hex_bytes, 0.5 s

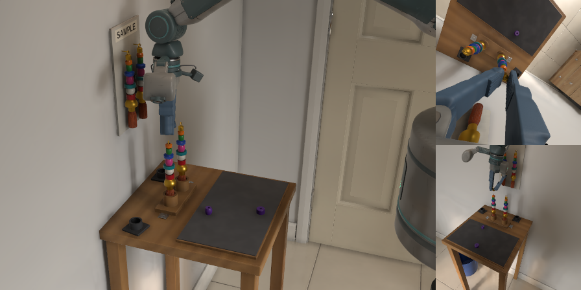R -116 581 1220, -1 99 -14, -4 -14 -99, 11. Base. Camera 1609, 0 45 89, 100 -1 0

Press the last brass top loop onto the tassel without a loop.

7FC7E28F27FD7F07FDE97800800800
